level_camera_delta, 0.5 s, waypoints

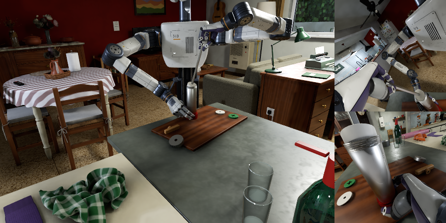R 109 484 1147, 74 67 5, 7 0 -100, 57, tips 15 11 124, 24 83 125, 6 82 126, -10 43 56, -22 41 51. L 160 125 1103, -38 91 14, 83 41 -39, 0, tips 16 -37 124, 17 -55 126, 6 -45 62, -10 -43 56, -22 -41 51. Base. Camera 519, -1 37 93, 100 4 0

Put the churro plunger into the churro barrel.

R500500500500500500485t504544487i498477496m500478494r500500500l501500501 L492508510496500492500t502486495i502515494m500501501r500500500l501501501
